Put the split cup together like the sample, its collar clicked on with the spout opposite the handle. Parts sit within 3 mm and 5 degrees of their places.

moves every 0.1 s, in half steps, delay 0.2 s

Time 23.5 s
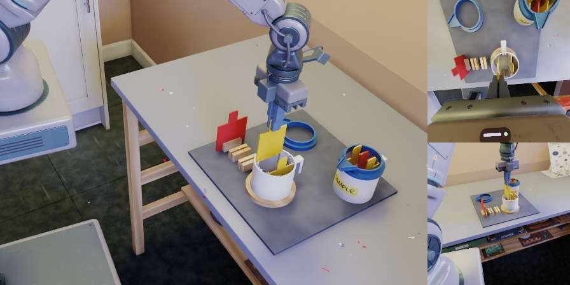C541 R542672465500600499555499416002e467568481

R500554500
R501554502
R500550500
R500540500
R500528500
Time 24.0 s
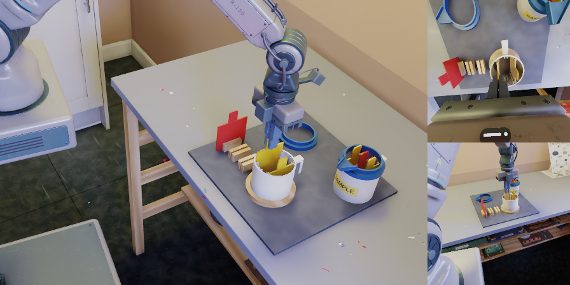C541 R542685465500600499555499416002e472573481

R500516500
hold
hold
hold
R500502500500500500511
hold
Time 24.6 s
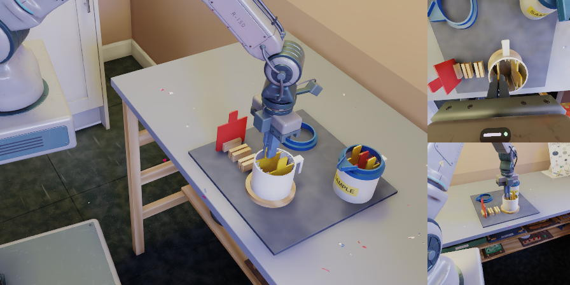C541 R542688465501600499555499416002e473575481

hold
hold
hold
hold
R500488500
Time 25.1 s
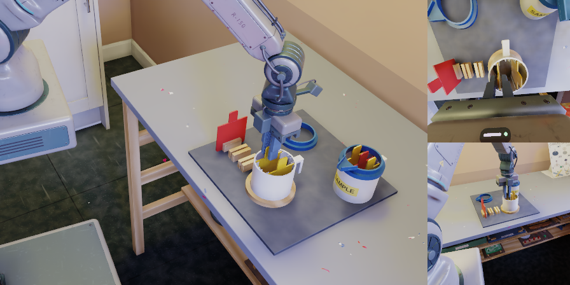C541 R542688465501600499555499416013e473576481

R500474500
R498456501
R496446505
R487446521
R476456539500500500504
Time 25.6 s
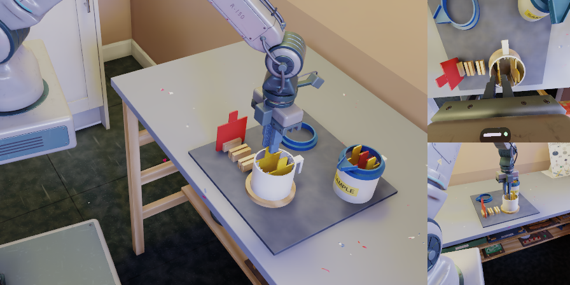C541 R541679466501600499555499416013e470571481

R462474560
R452490574500500500510
R444498585
R443500586
R450506575
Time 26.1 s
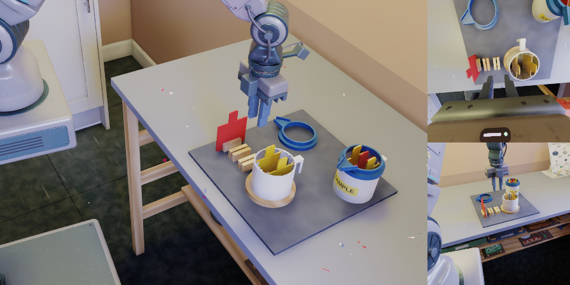C541 R531674481501600499555499416024e461562490

R461514558
R476524536
R487528518
R495522507
R501512502
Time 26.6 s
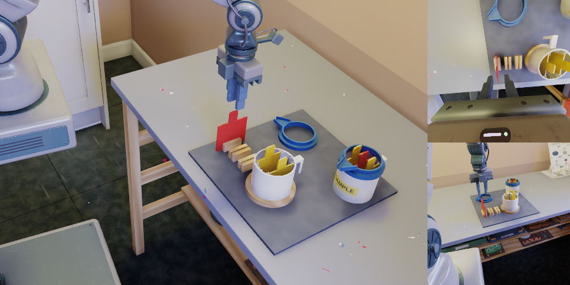C541 R522679495501600499555499416024e458559496

hold
hold
hold
R500508500
R500516500
R500526500
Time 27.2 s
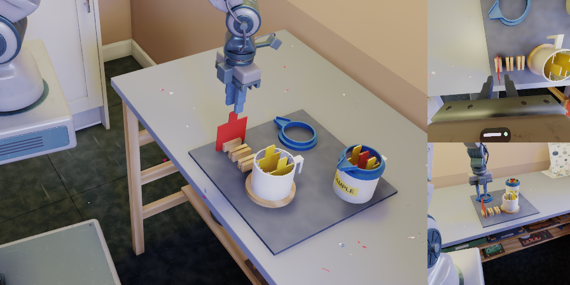C541 R522681495501600499555499416024e459560496

R503532501
R501532502
R500526500
R500516500
R500508500
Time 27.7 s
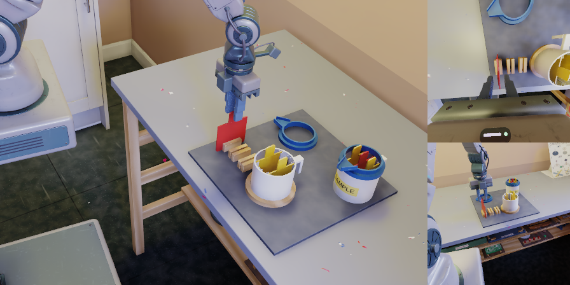C541 R523688495501600499555499416024e463564496

hold
hold
R500500500500500500476
hold
hold
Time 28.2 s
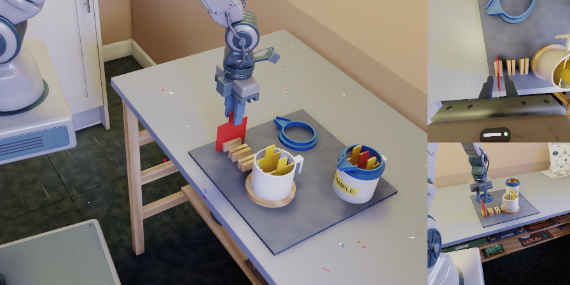C541 R523689495501600499555499416022e464564496

hold
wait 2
R500490500
R500476500
R499460498
R502448495
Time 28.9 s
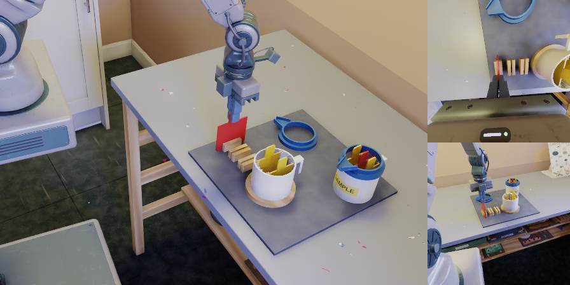C541 R523687495501600499555499416002e462563496

R513436479
R528430460
R540432439
R546436429
R551442422
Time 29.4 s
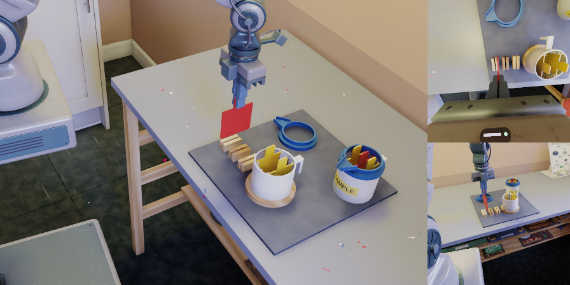C541 R528671488501600499555499416002e457558492

R551448419
R551458422
R546472427
R540498439
R531520453
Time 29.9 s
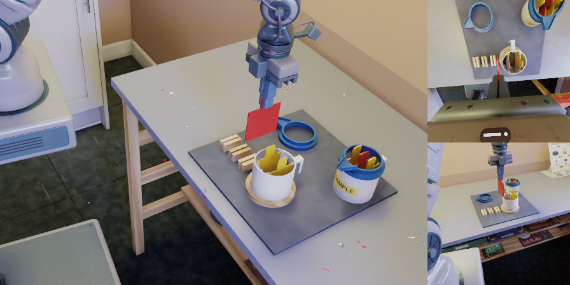C541 R540658467501600499555499416002e462562483

R518534474
R508534489
R502524499
R500512500
hold
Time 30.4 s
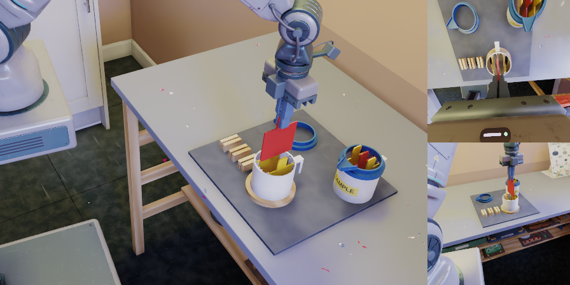C541 R545665460501600499555499416002e467568479

hold
hold
R500506500
R500512500
R501518502
R500520500
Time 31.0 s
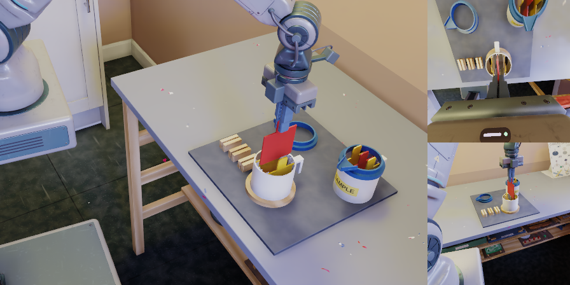C541 R545666460501600499555499416002e468569479

R500530500
R502538499
R500548500
R500554500
R500554500
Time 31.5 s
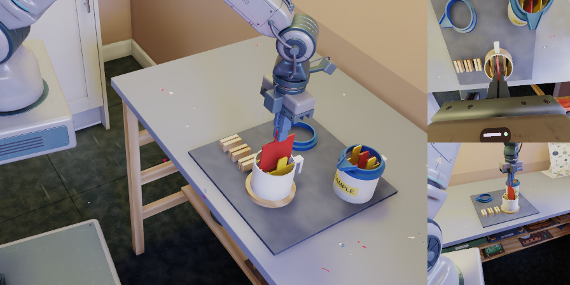C541 R545674461501600499555499416002e471572479

R500550500
R500540500
R500528500
R500514500
R500506500
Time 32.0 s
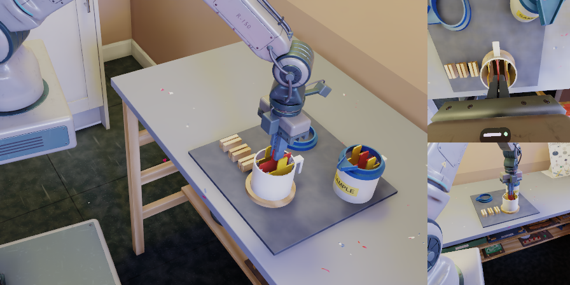C541 R545687461501600499555499416002e475578478

hold
hold
R500500500500500500511
hold
hold
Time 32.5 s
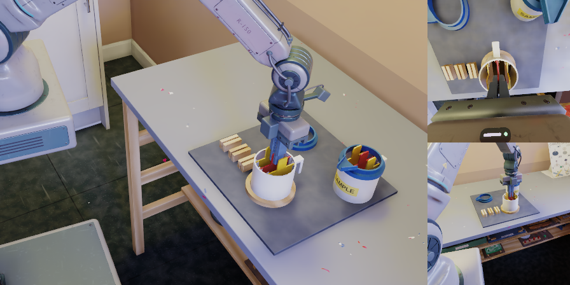C541 R545688461501600499555499416002e475578478

hold
hold
hold
R500500500
R500498500
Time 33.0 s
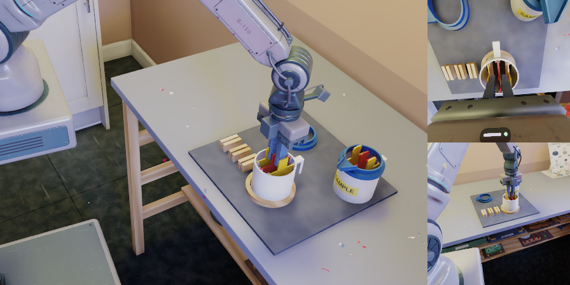C541 R545688460501600499555499416013e475578478

R498488501
R498476501
R501464502
R504458507500502500507
R512464525500508500500
R520480548500518500533
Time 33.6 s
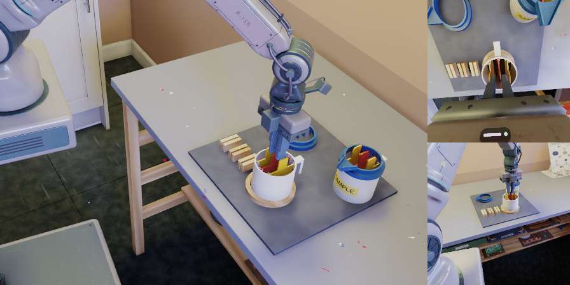C541 R545680462501600499554499416013e473575479

R529500569500536500500
R533516576500552500540
R533524576499564503527
R532526574501570502540
R530528570500572500500
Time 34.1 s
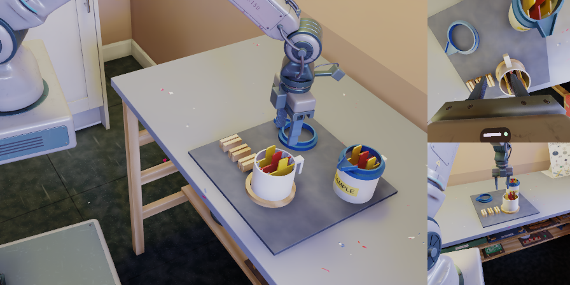C541 R552682478500600499521499402070e477579490

R529530569500570500511
R531532572500570500500
R532536574500570500500
R531540572500558500500
R529544564500542500500
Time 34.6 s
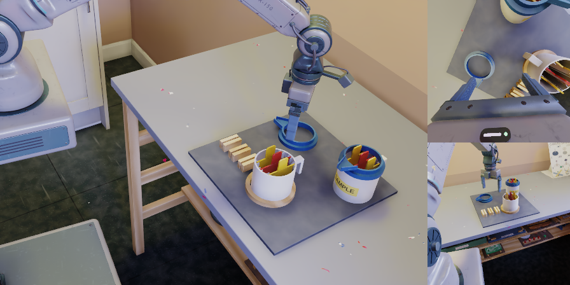C541 R561690497499600499458499409104e482592504

R520544544500524500500
R511538524
R504524507
R501512502
hold
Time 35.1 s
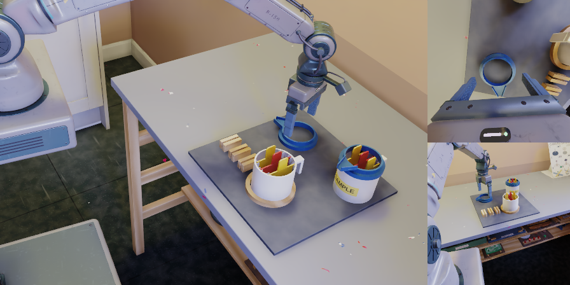C541 R565700507499600499440499420104e486604509

hold
hold
R500510500
R502520499499500498500
R502528499
R501528502
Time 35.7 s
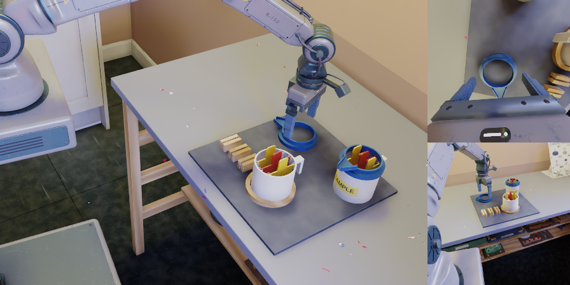C541 R565702507500600499440499420104e486605509

R501520502
R500512500
hold
hold
R500500500500500500460
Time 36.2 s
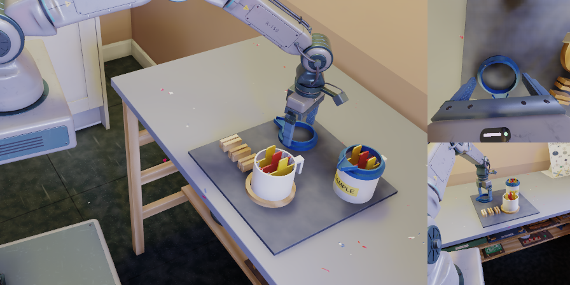C541 R565707507500600499441499420104e487608510

R500500500500500500460
R500500500500500500460
R500500500500500500490
R500500500500500500490
R500500500500500500490
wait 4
R500490500e496494505
R499476498500498500500e493484504
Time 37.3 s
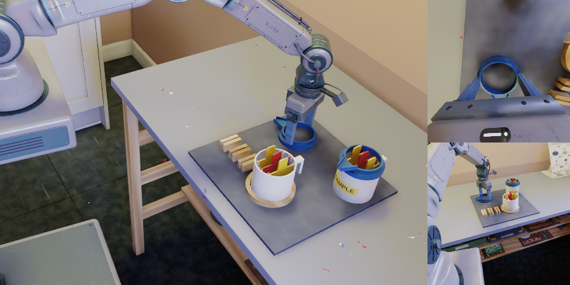C541 R565707507500600499441499420084e487608510

R498454496500490500500e488468500
R496436489500480500500e484454495
R491422475502464499500
R481420458500450500500
R474426441500440500500
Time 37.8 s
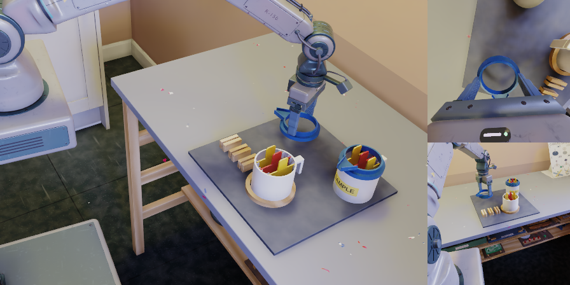C541 R564694505501600499453500412084e484599509

R470440432500434500500
R468454426500432500500
R466464423500432500500
R464468417500434500500
R462470414500434500500
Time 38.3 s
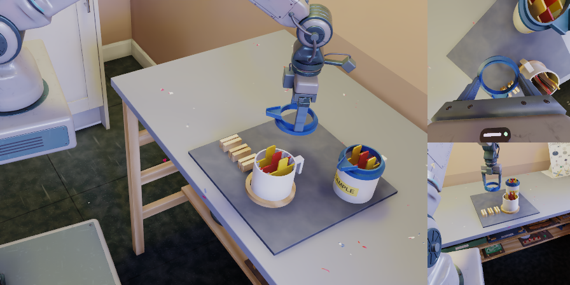C541 R557679487501600499510499401084e477581496

R462472411500442500500
R464478415500452500500
R469490428500470500500
R476500445500486500500
R484514468
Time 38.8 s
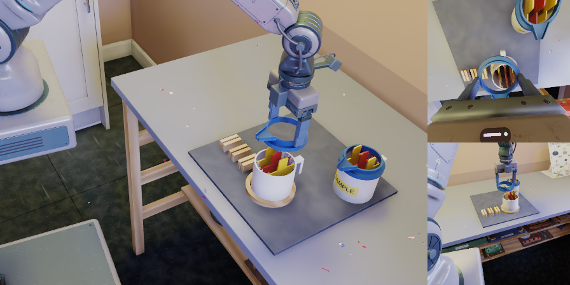C541 R547673465501600500554499416084e471572481

R493522483
R498520496
R500510500
hold
hold
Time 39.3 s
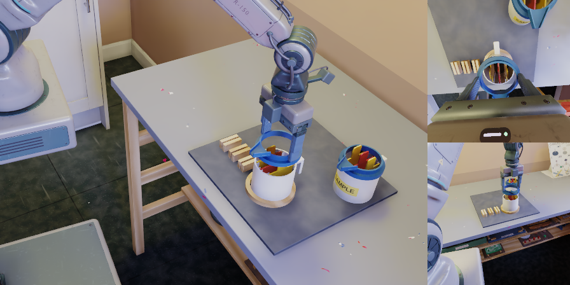C541 R545677460501600500555499417084e471573479

hold
R500510500498500501500
R499520498
R499532498498500501500
R499534498
R500530500
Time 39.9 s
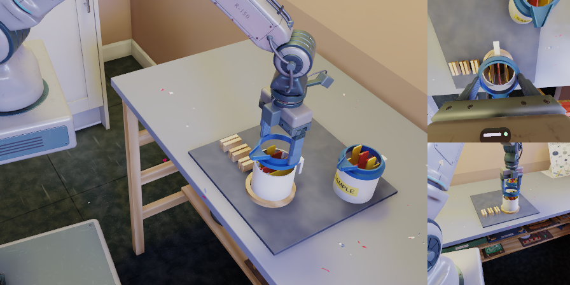C541 R545681460501600499555499417084e473575479

R501524502
R500518500
R500516500
R498514501
R500516500
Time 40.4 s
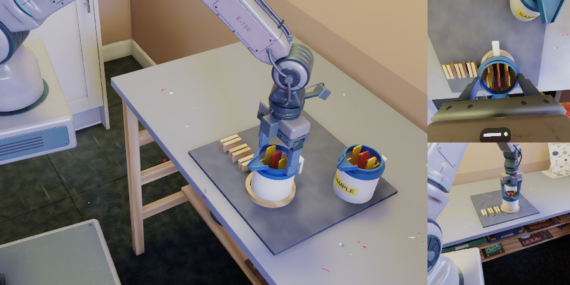C541 R545687460501600499555499417084e475578479

R500522500
R500528500
R500530500
hold
hold
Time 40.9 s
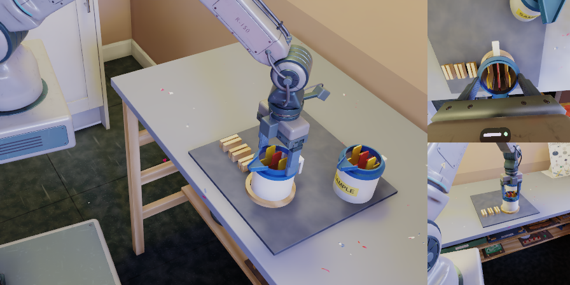C541 R545688460501600499555498417084e475578479

R499526498
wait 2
R499516498
R499506498
R499498498
R499492498
R499492498498500501500
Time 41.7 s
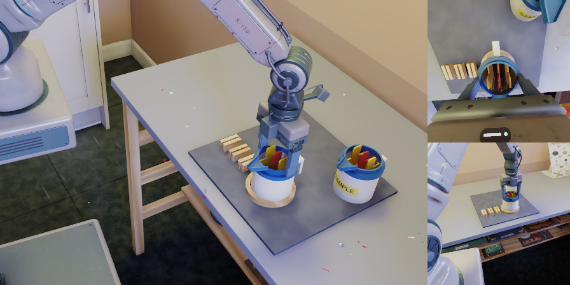C541 R545688460501600499555499417084e475578479

R500494500
hold
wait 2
R500500500
R500504500
hold
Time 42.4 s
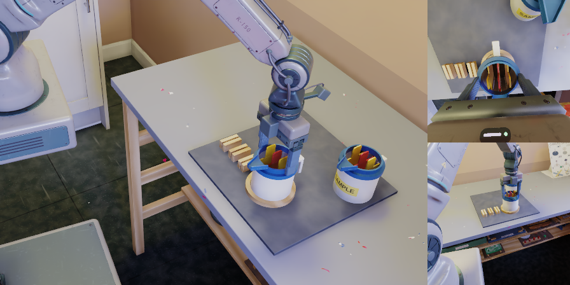C541 R545687460501600499555499417084e475578479

R499504498500500500522
hold
hold
hold
R501498502
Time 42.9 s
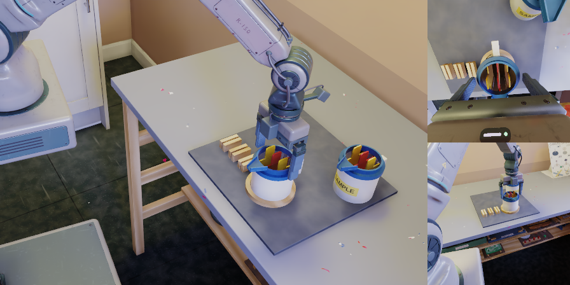C541 R545688460501600499555499417106e475578479

R500488500
R500474500
R500452500
R500432500
R500418500
R498414501
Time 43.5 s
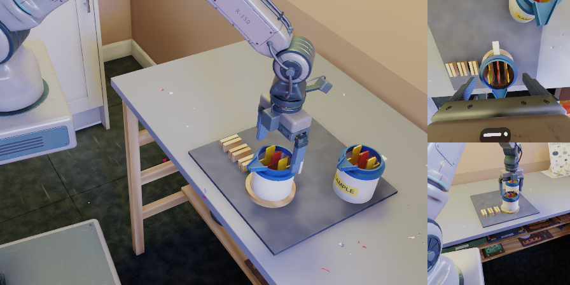C541 R545676460501600499555498417106e472573479

R498428501
R500448500
R502470499
R500486500
hold
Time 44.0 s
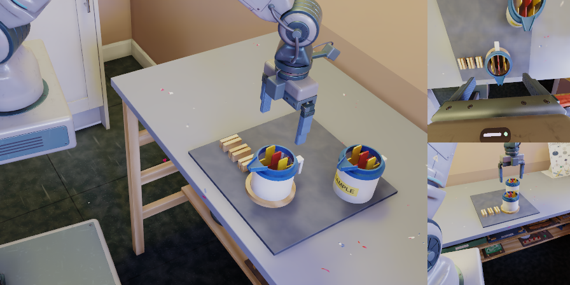C541 R545662460501600499555498416106e466567480

hold
hold
hold
hold
hold
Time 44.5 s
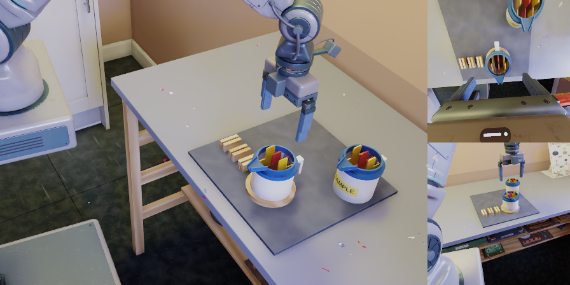C541 R545662460501600499555499416106e466567480

hold
hold
hold
hold
hold
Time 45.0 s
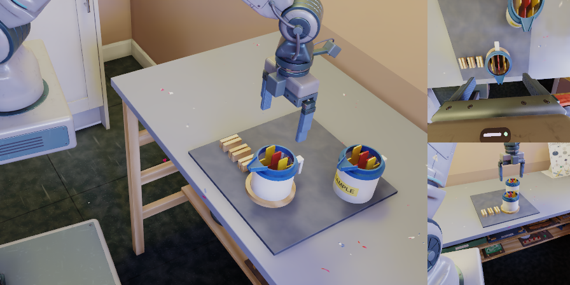C541 R545662460501600499555499416106e466567480

done
